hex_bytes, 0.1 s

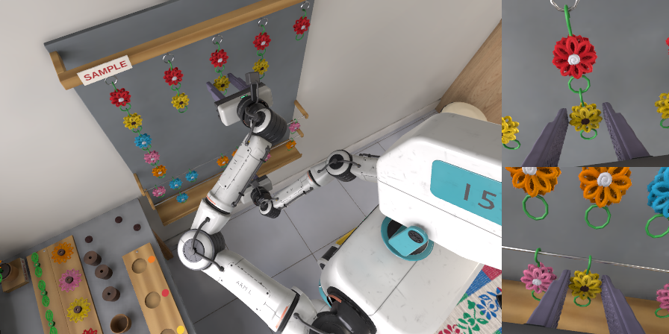R -51 1190 631, -46 37 81, 87 0 49, 45. L -80 666 615, -45 37 81, 87 0 49, 52. Base. Camera 1190, 0 88 47, 100 0 0

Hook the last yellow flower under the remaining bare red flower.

8188007F7800800800A9D7F67FF7E880080080097C800800800
